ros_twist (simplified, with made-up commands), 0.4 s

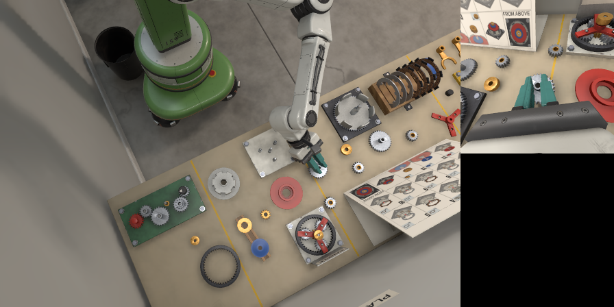R 848 194 44, 74 29 -61, 36 -93 0, 17. Camera 880 -158 1073, -19 10 -98, 45 89 1

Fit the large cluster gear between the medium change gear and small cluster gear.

twist: {linear: {x: -0.032, y: -0.126, z: 0.107}, angular: {x: 0.00, y: -0.01, z: -0.26}}
gripper: {position: 0.001}
